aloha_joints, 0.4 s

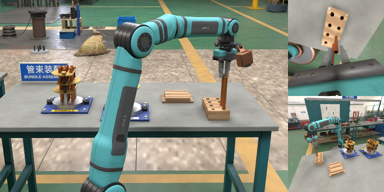R joints 68 11 84 0 85 101, 324 -660 203, 0 0 -100, 19 -98 0, 24. Base. Camera -1176 277 680, 89 -32 -32, -34 -94 0
[1.193, 0.192, 1.471, 0.003, 1.479, 1.758, 0.22, 0.000, 0.000, 0.000]

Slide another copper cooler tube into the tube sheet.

[1.193, 0.191, 1.444, 0.003, 1.507, 1.757, 0.00, 0.000, 0.000, 0.000]
